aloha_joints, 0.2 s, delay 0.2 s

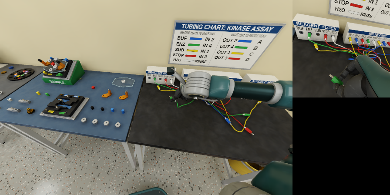R joints 119 73 -121 133 -123 75 -62, 475 -237 119, 17 31 -94, 70 -71 -10, 0, tips 20 36 123, 16 57 125, 7 45 63, -10 43 56, -22 42 51. Torso joints 656. Base. Head -12 46. Camera 132 -20 528, 68 -14 -72, -20 -98 0
[2.073, 1.270, -2.118, 2.316, -2.140, 1.307, -1.082, 0.00, 0.020, 0.036, 0.123, 0.016, 0.057, 0.125, 0.007, 0.045, 0.063, -0.010, 0.043, 0.056, -0.022, 0.042, 0.051, 0.656, 0.000, 0.000, 0.000, -0.202, 0.804]

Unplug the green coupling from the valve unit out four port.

[2.040, 1.428, -2.112, 2.245, -2.025, 0.930, -1.621, 0.00, 0.020, 0.068, 0.107, 0.024, 0.021, 0.103, 0.007, 0.045, 0.063, -0.011, 0.043, 0.056, -0.021, 0.041, 0.051, 0.656, 0.000, 0.000, 0.000, -0.202, 0.804]
